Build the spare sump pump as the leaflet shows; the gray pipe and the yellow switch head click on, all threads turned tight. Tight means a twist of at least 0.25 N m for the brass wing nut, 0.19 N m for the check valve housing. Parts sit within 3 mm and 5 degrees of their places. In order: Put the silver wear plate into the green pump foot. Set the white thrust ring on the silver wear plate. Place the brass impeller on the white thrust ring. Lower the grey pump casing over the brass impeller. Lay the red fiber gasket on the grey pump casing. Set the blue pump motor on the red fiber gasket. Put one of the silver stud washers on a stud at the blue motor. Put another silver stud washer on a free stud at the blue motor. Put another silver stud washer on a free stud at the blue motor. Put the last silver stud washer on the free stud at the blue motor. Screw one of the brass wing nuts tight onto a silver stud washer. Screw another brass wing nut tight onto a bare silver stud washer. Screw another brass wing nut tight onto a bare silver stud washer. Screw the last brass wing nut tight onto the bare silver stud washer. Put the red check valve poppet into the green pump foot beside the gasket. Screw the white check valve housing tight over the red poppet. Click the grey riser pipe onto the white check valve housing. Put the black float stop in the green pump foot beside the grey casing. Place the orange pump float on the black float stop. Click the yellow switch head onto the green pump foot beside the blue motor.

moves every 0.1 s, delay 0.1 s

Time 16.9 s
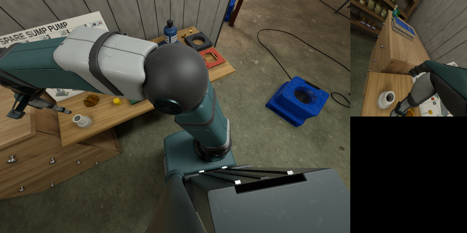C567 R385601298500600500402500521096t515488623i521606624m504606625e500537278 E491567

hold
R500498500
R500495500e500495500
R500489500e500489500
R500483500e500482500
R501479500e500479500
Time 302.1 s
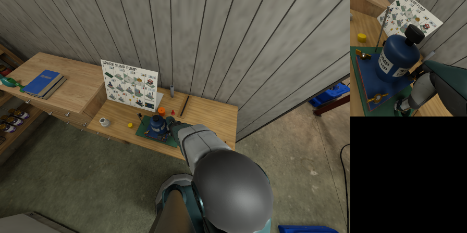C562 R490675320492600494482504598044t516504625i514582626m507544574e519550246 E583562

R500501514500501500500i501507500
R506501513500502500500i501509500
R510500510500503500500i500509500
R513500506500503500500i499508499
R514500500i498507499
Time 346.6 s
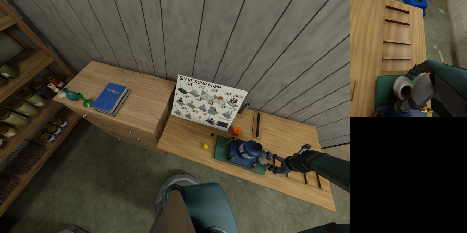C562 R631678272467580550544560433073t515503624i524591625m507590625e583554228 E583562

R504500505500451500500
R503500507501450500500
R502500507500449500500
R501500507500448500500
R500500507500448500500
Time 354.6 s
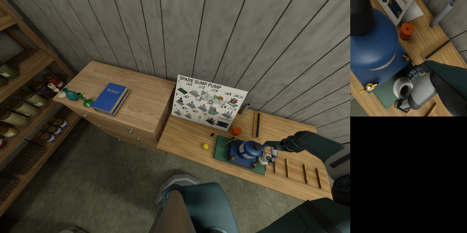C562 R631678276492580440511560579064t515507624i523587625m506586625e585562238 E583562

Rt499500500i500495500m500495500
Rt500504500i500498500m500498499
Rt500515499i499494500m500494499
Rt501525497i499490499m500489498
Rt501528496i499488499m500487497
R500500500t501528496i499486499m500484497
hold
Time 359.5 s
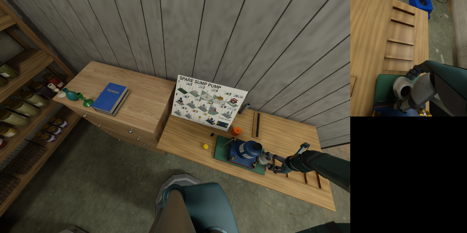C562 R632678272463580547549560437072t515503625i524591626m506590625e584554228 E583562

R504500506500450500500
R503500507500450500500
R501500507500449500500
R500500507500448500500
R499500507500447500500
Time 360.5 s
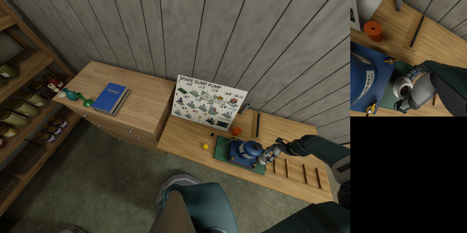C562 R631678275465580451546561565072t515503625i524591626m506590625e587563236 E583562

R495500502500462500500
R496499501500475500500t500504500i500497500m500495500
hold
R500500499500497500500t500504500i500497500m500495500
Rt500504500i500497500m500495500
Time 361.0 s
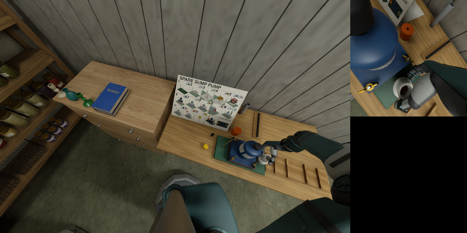C562 R631678276492580440511560579066t515506625i524588626m506586625e585562238 E583562

Rt500504500i500497500m500495500
Rt500499500i500497500m500500499
Ri500496500
hold
Rt500509500m500495500
Rt500508500i500499500m500496500
Ri500498500m500496500
Rt500508500i500496500m500495500
Rt500509500
Rt500510499i499495499m500494499
Rt500511499m500493499
R500501499500506500500t501512499i499495500m500492499
R502500499500516500500t501513499i500494500
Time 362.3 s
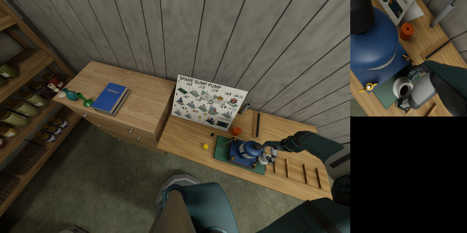C562 R631678276492580440511560579060t515509624i524584625m507584625e585562238 E583562

R504500498500530500500t501514499m500491499
R506501497500543501500t501515499i499494500
R506501496500551501500t501516499i499493500m499490499
R506500494500554501500t502518498m499489498
R505500493500554501500
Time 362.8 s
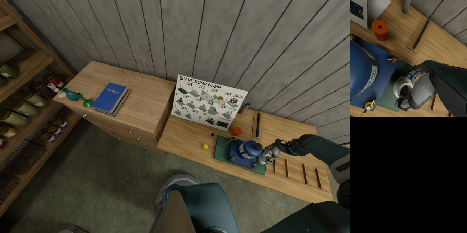C562 R632678275461580455553560561059t515509624i524583626m507584625e587562236 E583562

R503500493500553501500t502520498i499492499m500489498
R502500492500553501500
R501501492500553501500t502522497i499491499m500487497
R499500493500552501500
R498500493500551501500t502524497i499491500
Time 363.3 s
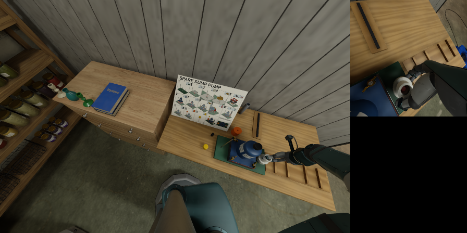C562 R632678274441580506580559493058t515509624i524582625m506583625e587559231 E583562

R497500494499550501500t502525496i499490499m500486497
R496500495499550501500t502526496
R495500496500549501500
R494500497500548501500
R494500498500548501500
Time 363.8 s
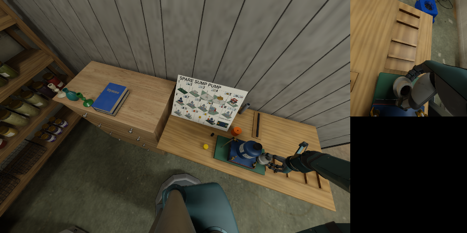C562 R631678272467580551545560434058t514510624i524582625m506584625e584554228 E583562

R494501499500547501500
R495501499500541500500
R496500500500533500500
R497500500500521500500
R499500500500510500500t504526496i499489499m499484497
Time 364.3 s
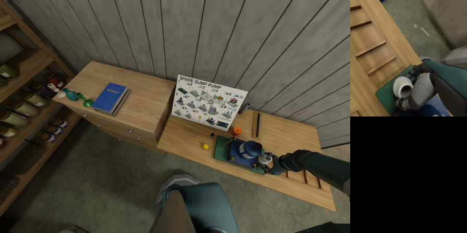C562 R630678272510580559486560421058t514510624i524582625m507584625e580552228 E583562

hold
R501500500501500499500
hold
hold
Rt502513499i499495500m500492499
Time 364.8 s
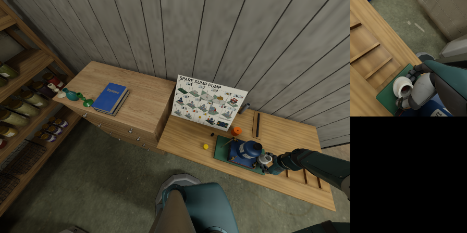C562 R630678272514580558480559422059t515510624i523583625m506584625e580552229 E583562

Rt499500500i501500500m501500500
Rt500498500i500502500m500502500
Rt500496500i500504500m500505500
Rt501493500i500507500m500508500
Rt501494500
Rt501497500i500503500m500502500
R499500499t500501500
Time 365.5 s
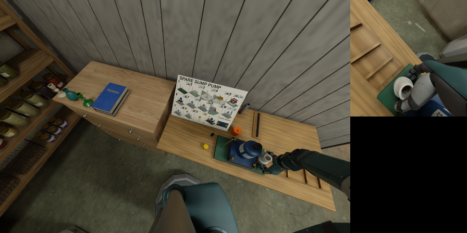C562 R630678272515580558480560423074t515502624i524590625m506592625e580552229 E583562

R500500499500495500500t500501500
R502500499500487500500
R504500500500475500500
R506500500500464500500
R507500501500456500500
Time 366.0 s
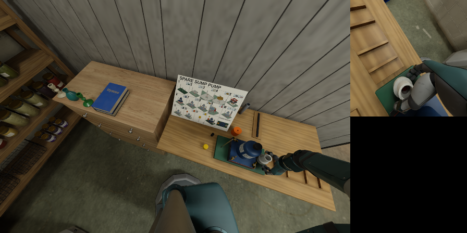C562 R630678272500580560500560420073t515503624i524591625m506591625e581552228 E583562

R507500502500453500500
R506500503500452500500
R505500504500451500500
R505500505500451500500
R504500506500450500500
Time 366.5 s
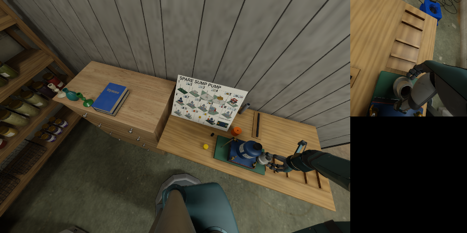C562 R632678273455580540559560447073t515503624i524591625m506591625e585555228 E583562

R503500506500449500500
R501500507500449500500
R500500507501448500500
R499500507501447500500
R498500507500447500500
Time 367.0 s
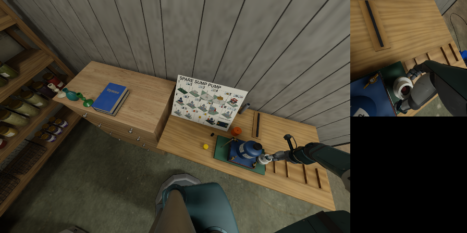C562 R632678274441580489578560515073t515503624i524591625m506591625e588560232 E583562

R496500507500447500500
R494500506500446500500
R494500504500446500500
R494500503500452500500
R495499502500462500500
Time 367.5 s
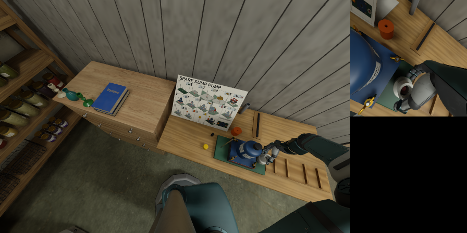C562 R631678275474580445534560572073t515503624i524591625m506591625e587563237 E583562

R497499501500476500500t500505500i500495500m501495500
R499500500500489500500
Rt500505500i500495500m500495500
Rt500505500i500495500m500495500
Rt499500500i500495500m500495500
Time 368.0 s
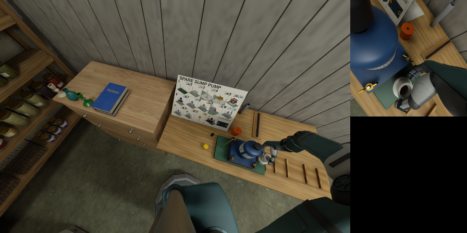C562 R631678276492580440511560579063t515507624i524585625m506586625e585563238 E583562

Rt500499500i500499500m500495500
Rt500505500i500498500m500498500
Rt501517499i499494500m500494499
Rt502526497i499489499m500490498
Rt502528496i499487499m499487498
Rt502528496i499486499m499485497
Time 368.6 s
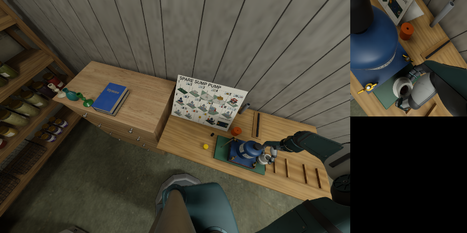C562 R631678276492580440511560579059t515510624i524583625m507584625e585562238 E583562

hold
hold
R501500499500510501500
R503500499500523501500
R505500497499538501500
R506501496499548501500
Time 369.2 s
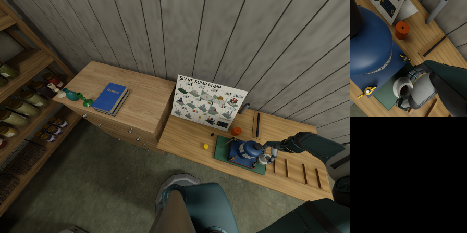C562 R631678276484580443523559577058t514510624i524582626m506583625e586562237 E583562

R506501495500553501500
R505501494500554501500
R504501493499554501500
R503500493499553501500
R501500493500552501500
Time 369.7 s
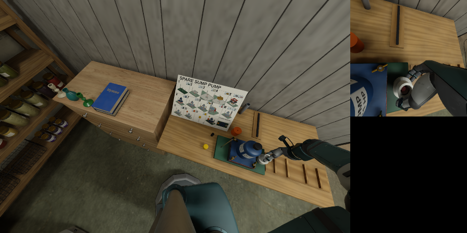C562 R632678275445580479575559530058t514510624i524582626m506583625e588561233 E583562

R500501493500552501500
R499501493499552501500
R497500493499551502500t505528495
R496501494499550501500
R495501495500550501500
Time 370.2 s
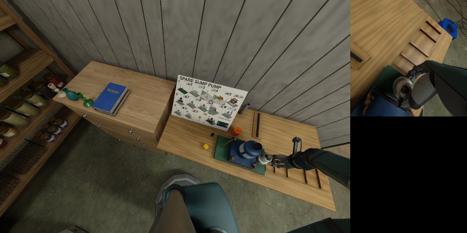C562 R632678273449580532569560459058t514510624i524582626m506583625e586556229 E583562

R495500497500549501500
R495500498500548501500
R494500499500547501500
R494500500500545500500
R496500501500537500500
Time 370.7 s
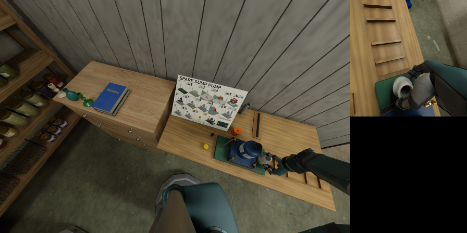C562 R631678272491580559513560421058t514510624i524582626m506583625e582552228 E583562

R497500501500527500500
R499500501500515500500
hold
R501500500501501499500
hold
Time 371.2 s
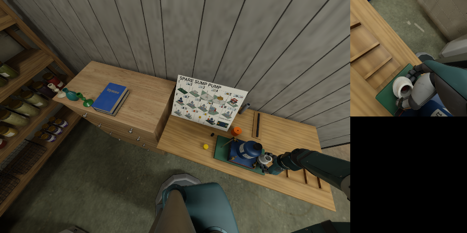C562 R630679272514581557479559422057t514510624i524582626m506583625e580552229 E583562

hold
Rt504521498i499490499m500489498
Rt501507500i500497500m500496500
Rt500499500i500501500m500501500
Rt500497500i500503500m500504500
Rt500496500i500505500m500506500
Rt501493500i500508500m500508500
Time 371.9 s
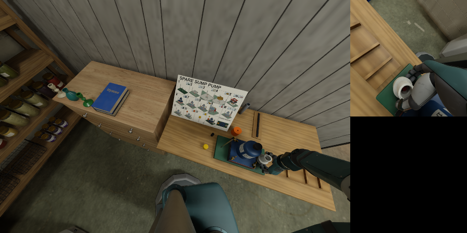C562 R630679272515580558479560423063t513507624i524585626m505585625e580552229 E583562

R500500500t501495500i500505500m501504500
Rt501498500
R500500500500498500500t501501500
R501500500500491500500
R503500500500481500500
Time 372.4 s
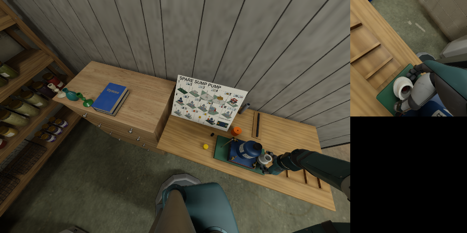C562 R630679272514580558481560422073t515502624i524591626m506591625e580552229 E583562

R505500500500469500500
R506500500500459500500
R507500501500454500500
R507500502500453500500
R506500503500452500500
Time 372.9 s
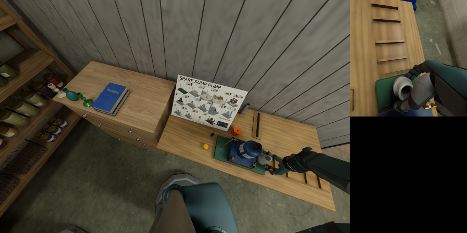C562 R631679272476580555531560427073t515503624i524591626m506591625e583553228 E583562

R505500504500451500500
R504500505500450500500
R504500506500450500500
R502500507501449500500
R501500508501448499500
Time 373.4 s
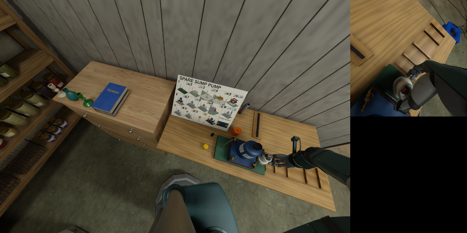C562 R632679273442580516576561477073t515503624i524591626m506591625e587558230 E583562

R499500508500448500500
R498500507500447500500
R497500506500447500500
R495499506500446500500
R494500505500446500500
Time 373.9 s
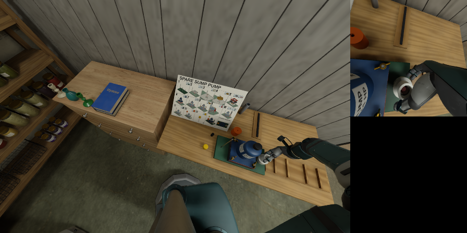C562 R632679275452580463563560549073t515503624i524591626m506591625e588562234 E583562

R494500504500448500500
R495500502500457500500
R496499501500468500500t500505500i500496500m500495500
R497500500500483500500
R499500500500494500500t500505500i500496500m500495500
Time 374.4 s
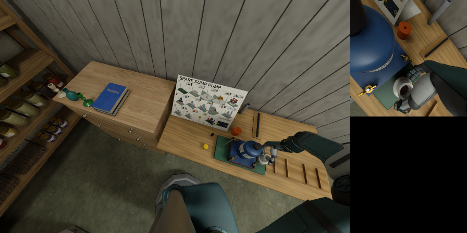C562 R631679276491580441513560579068t515505624i524589626m506588625e586563238 E583562

Rt500505500i500496500m500495500
Rt500505500i500496500m500495500
Rt500499500i500501500m500500501
Rt500509500i500497500m500496500
Rt501520498i499492499m500491498
Rt502528496i499487499m500486497
hold
Rt502528496i499487499m500484497
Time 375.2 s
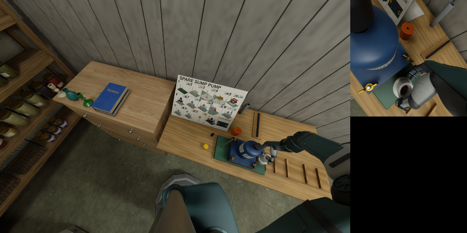C562 R631679276492580441511560579059t515510624i524584625m506585625e585562238 E583562

hold
hold
R502501500499511501500
R503501499499524501500
R505501498500539501500
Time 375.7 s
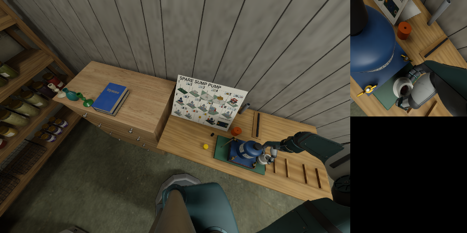C562 R631679276486580442519560578058t515511625i524583625m507584625e585562238 E583562

R506501496500549501500
R506501495500555501500
R506501494499556501500
R504501493499556501500
R503501492500556501500
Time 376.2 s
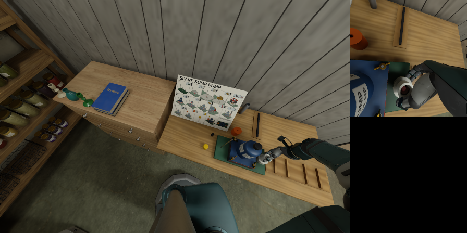C562 R632679275446580475573559535058t514510624i524583625m507584625e588562234 E583562

R501500492500555501500
R500500492499555501500
R498501493499554502500
R497501494499552501500
R496501494500551501500
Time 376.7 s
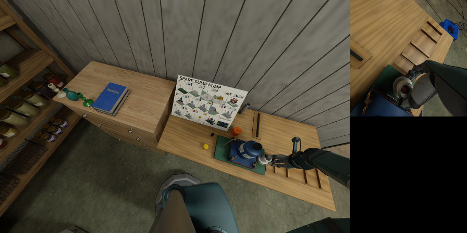C562 R632679273449580531569560460058t514510624i524583625m507584625e587557229 E583562

R495501495500551501500t505528495
R494501497500550501500
R494501497499548501500
R494501498499540501500t509528495i498489499m498483497
R495501499499530501500
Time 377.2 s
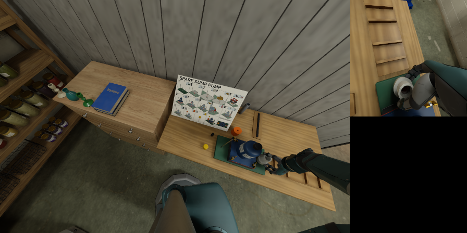C562 R631679272490580560515560422058t509510624i525582625m508585625e582553228 E583562

R497501500500517501500t513528495
R499501500t516528496
Rt518528496
Rt520528495i496491499
Rt515522498i497493500m498487498
Rt505507500i499498500m499495499
Rt500499500i500501500m500501500
Rt500497500i500503500m500504500
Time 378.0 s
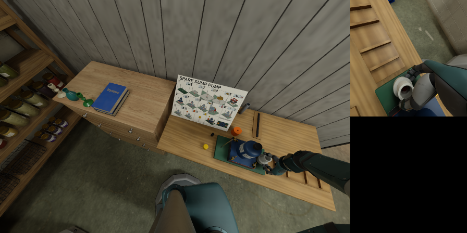C562 R630679272501580560499560420057t506511624i526581626m508585625e581552228 E583562

Rt501495500i500505500m500506500
Rt506491500i499510500m499509500
Rt508493500i498508499m499503500
Rt507498501i498503500
R500498499m499498500
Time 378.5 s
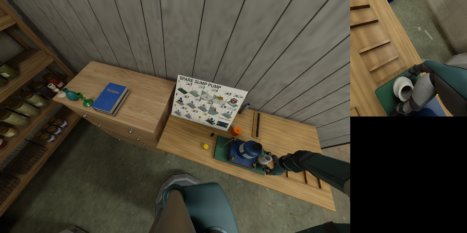C562 R630679272502580560498560420075t510502624i525591625m507593625e581552228 E583562

R500492497500501500500
R500483494t501501500
R499472491500501500500t501501500
R499466489500502500500t501505500i500495500m500494500
R499464491t501511500i500489500m500488500
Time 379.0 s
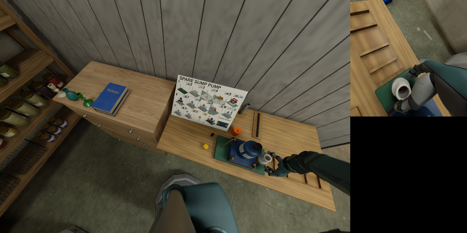C562 R630672270502580560497560420072t514503624i524590626m506591625e578548225 E583562

R500467494t501511500i500489500m500488500
R500477501500497500500t500511500i500490500m500494500
R500488508501492499500t500503500i500495500m500495500
R500496515502487497500t500502500i500497500
R501498518502484496500i499498500m500499500
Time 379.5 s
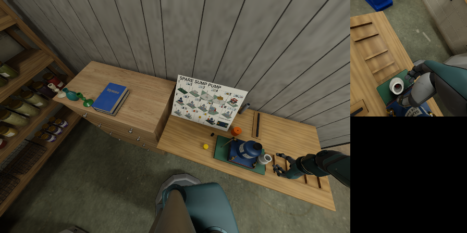C562 R630659269501579561500561421046t515516625i524576626m506578625e571542220 E583562

R501500520503483496500t500510499i499494499m500496499
R500501521502482495500t500504500i500498500m500498500
R500501522502482495500t499500500i500502500m500500501
R500499523502482495500t500497500
R500499523502482495500i500502500m500501500
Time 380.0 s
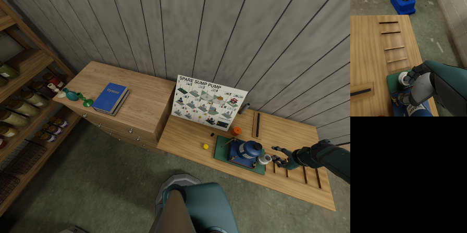C562 R630658279488577562528563427038t515521624i524573625m506574625e572544223 E583562

R500500522502482495500t500499500
R500500522502482494500
R499500523502482494500
R499500523502482494500
R499500523501482494500
